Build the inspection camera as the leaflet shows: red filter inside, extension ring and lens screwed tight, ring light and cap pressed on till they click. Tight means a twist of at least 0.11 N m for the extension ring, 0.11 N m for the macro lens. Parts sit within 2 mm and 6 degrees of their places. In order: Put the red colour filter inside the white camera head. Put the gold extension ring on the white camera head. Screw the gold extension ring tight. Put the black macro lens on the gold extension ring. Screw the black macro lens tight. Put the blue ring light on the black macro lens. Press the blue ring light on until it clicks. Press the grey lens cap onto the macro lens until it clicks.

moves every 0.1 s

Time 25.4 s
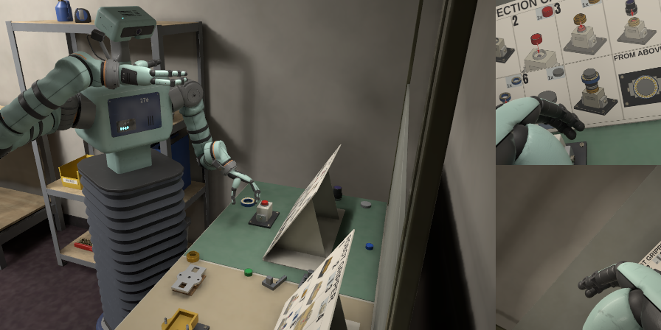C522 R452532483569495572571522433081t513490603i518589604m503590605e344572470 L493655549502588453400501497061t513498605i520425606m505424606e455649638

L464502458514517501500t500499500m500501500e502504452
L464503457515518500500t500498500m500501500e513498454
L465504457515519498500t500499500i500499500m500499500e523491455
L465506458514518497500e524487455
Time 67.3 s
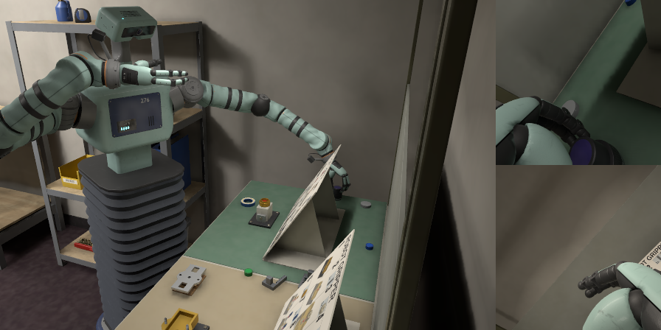C522 R452532483569495572571522433081t513490603i518589604m503590605e344572470 L588669606500600500419500559028t513481604i520441605m505440605e510593647

Lt502475491i498512496m500512495
L499496500t502476492
L498487500t502475492i498514497m500514496
L496475501501499500500
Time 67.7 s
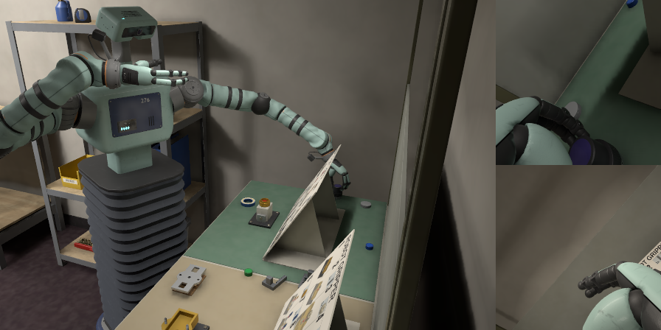C522 R452532483569496572571522433081t513490603i518589604m503590605e344572470 L588666606499600500419499559026t513480604i520441605m505441605e510592648

L490463502501498501500t501476492i499513497m500513496
L481456504501497502500t501480494i499510497m500510496
L470455506502497502500t500486496i499507498m500507497
L462457506t500490498i499505499m500505498
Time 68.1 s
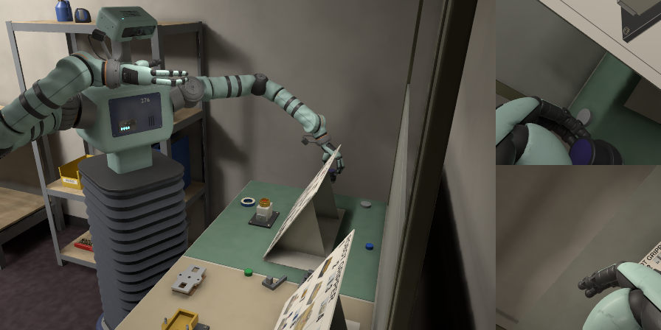C522 R452532483569495572571522433081t513490603i518589604m503590605e344572470 L579648608498600503417497555027t513481604i520442605m505441605e508574657

L455462503501498501500t500493499i499504500m500504499
L451468498m500505499
L450476490500500501500t501490498i499505499
L451483482499502501500i499504499
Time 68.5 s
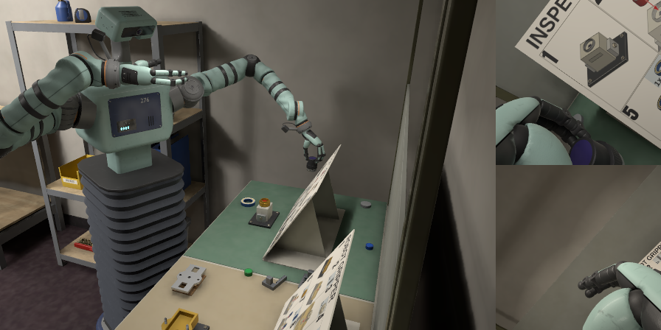C522 R452532483569495572571522433081t513490603i518589604m503590605e344572470 L558637606498600503416497554028t513482604i520442606m505441605e500556666

L453490473499504501500t501492499m500504499
L455496467499505501500i500503499
L456501462499505500500i500504499
L458503461499504500500t500491498
